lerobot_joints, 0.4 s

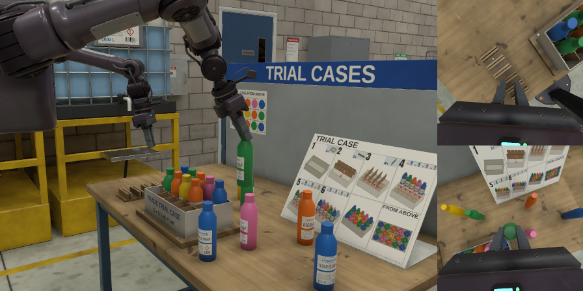R joints 112 24 -114 91 -67 -6 -17, 617 -111 1114, 45 -6 -89, -12 -99 0, 25. L joints 111 71 -123 103 -64 4 -93, 487 357 1018, 17 -12 -98, -57 -82 0, 18. Torso joints 835. Base. Camera 73 -1027 1290, 44 88 -19, 89 -45 1
{"right_j1.pos": 112.1, "right_j2.pos": 24.2, "right_j3.pos": -114.0, "right_j4.pos": 90.7, "right_j5.pos": -66.9, "right_j6.pos": -6.1, "right_j7.pos": -17.1, "right_grip.pos": 23, "left_j1.pos": 111.0, "left_j2.pos": 71.0, "left_j3.pos": -123.1, "left_j4.pos": 103.0, "left_j5.pos": -63.6, "left_j6.pos": 4.1, "left_j7.pos": -93.3, "left_grip.pos": 16, "t1.pos": 835.5, "forward.pos": 0.0, "left.pos": 0.0, "turn_left.pos": 0.0}

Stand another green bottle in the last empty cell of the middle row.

{"right_j1.pos": 118.2, "right_j2.pos": 21.9, "right_j3.pos": -112.1, "right_j4.pos": 106.7, "right_j5.pos": -72.1, "right_j6.pos": -5.2, "right_j7.pos": 0.2, "right_grip.pos": 18, "left_j1.pos": 110.9, "left_j2.pos": 70.9, "left_j3.pos": -123.0, "left_j4.pos": 102.9, "left_j5.pos": -63.6, "left_j6.pos": 4.1, "left_j7.pos": -93.3, "left_grip.pos": 16, "t1.pos": 835.1, "forward.pos": -0.1, "left.pos": 0.0, "turn_left.pos": 0.0}
